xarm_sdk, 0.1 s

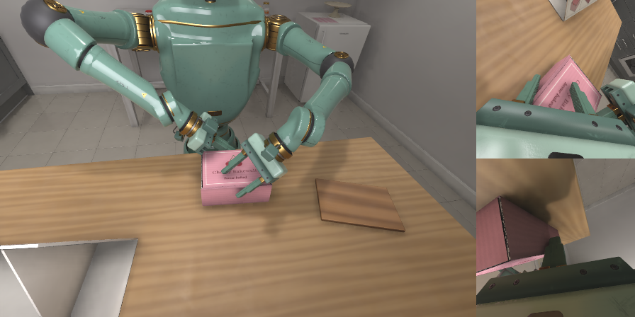R 489 7 54, 17 77 -61, -95 30 12, 0. L 623 -7 69, 2 -72 -69, -85 -38 37, 59. Base. Camera 996 -90 491, -72 17 -67, 19 98 5
right.set_servo_cartesian([488.8, 7.3, 54.4, 169.2, 51.4, -116.3])
right.set_gripper_position(0)
left.set_servo_cartesian([623.2, -6.8, 69.2, 151.8, -38.2, -47.4])
left.set_gripper_position(457)
base.move(0.0, 0.0, 0.0)

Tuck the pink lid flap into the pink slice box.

right.set_servo_cartesian([479.1, 7.6, 53.8, 169.6, 51.6, -116.2])
right.set_gripper_position(2)
left.set_servo_cartesian([621.4, -7.6, 68.6, 151.5, -38.0, -47.2])
left.set_gripper_position(450)
base.move(0.1, 0.0, 0.0)
